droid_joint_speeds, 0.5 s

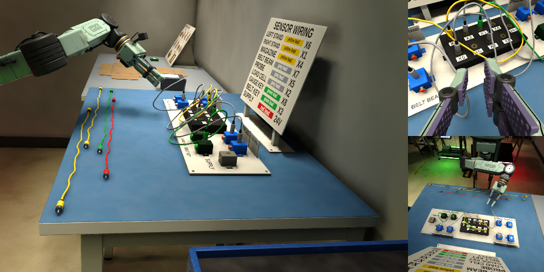R joints 34 112 -78 102 -120 101 90, 838 86 135, 72 -36 -59, -45 -89 0, 20. Torso joints 519. Base. Camera 715 -1257 397, 21 92 -32, 98 -19 9

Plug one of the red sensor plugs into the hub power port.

[-0.48, 0.17, -0.07, -0.57, 0.83, 0.43, 0.63, 0.84, 0.000, 0.000, 0.000, 0.000]
